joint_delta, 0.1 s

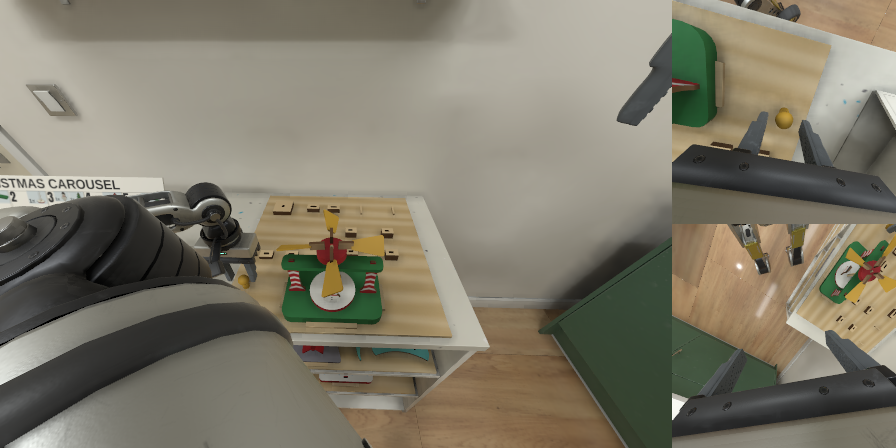R joints 147 14 -105 84 -36 98 -114, 341 -21 462, 0 0 -100, 0 100 0, 110. L joints 102 131 -122 134 -112 80 -128, 154 439 55, -1 0 -100, -70 72 1, 44. Torso joints 438. Base. Head 46 42. Camera 98 60 498, 52 54 -67, 72 -69 0

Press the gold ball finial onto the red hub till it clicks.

R500500500501500499500500 L507496468489480480502500 B500500500 E500500
